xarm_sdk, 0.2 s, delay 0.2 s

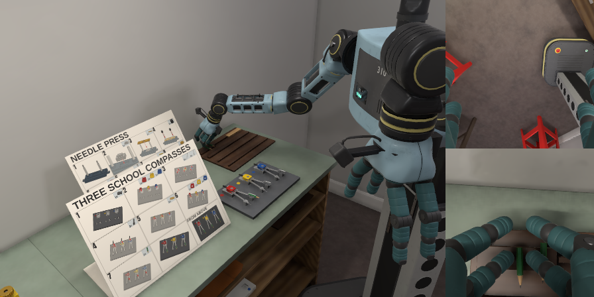R 509 -586 50, 33 -35 -88, -73 -68 0, 11, tips 19 -14 131, 19 13 131, -19 14 131, -19 -14 131. L 352 447 468, 0 0 -100, 0 -100 0, 112, tips 19 66 131, 19 -66 131, -19 -66 131, -19 66 131. Base. Camera 622 794 814, -12 -85 -51, -98 17 -5
right.set_servo_cartesian([508.6, -586.4, 50.3, 179.9, -28.8, -47.1])
right.set_gripper_position(82)
right.move_thumb(18.6, -13.6, 130.7)
right.move_index(18.6, 13.4, 131.3)
right.move_middle(-18.6, 13.5, 130.9)
right.move_ring(-18.6, -13.6, 130.8)
left.set_servo_cartesian([351.7, 447.3, 468.5, 179.9, 0.1, 0.0])
left.set_gripper_position(850)
left.move_thumb(18.6, 66.1, 131.1)
left.move_index(18.6, -66.1, 131.0)
left.move_middle(-18.6, -66.1, 131.0)
left.move_ring(-18.6, 66.1, 131.0)
base.move(0.0, 0.0, 0.0)

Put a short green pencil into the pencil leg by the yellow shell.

right.set_servo_cartesian([492.1, -568.7, 44.1, 179.7, -22.0, -47.0])
right.set_gripper_position(71)
right.move_thumb(18.6, -12.7, 130.7)
right.move_index(18.6, 13.2, 131.1)
right.move_middle(-18.6, 12.7, 130.9)
right.move_ring(-18.6, -12.8, 130.9)
left.set_servo_cartesian([351.8, 447.3, 468.5, 179.9, 0.1, 0.0])
base.move(0.0, 0.1, 0.0)
